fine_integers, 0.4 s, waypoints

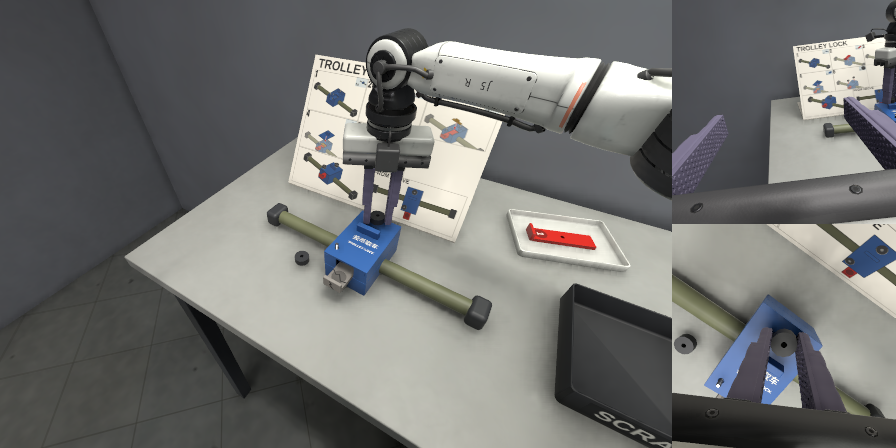R 565 -100 886, 0 0 -100, -14 -99 0, 27. L 426 414 1057, 81 -58 -7, -58 -81 3, 128. Base. Camera 153 -4 1253, 73 -3 -68, -5 -100 0
56463,-9961,88640,-31336,2199,0,2696,42576,41374,105654,19362,-5925,17887,12800,0,0,0

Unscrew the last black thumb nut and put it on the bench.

56461,-9965,88637,-28864,-12403,-2,2111,42570,41378,105654,19361,-5924,17887,12800,2,13,3
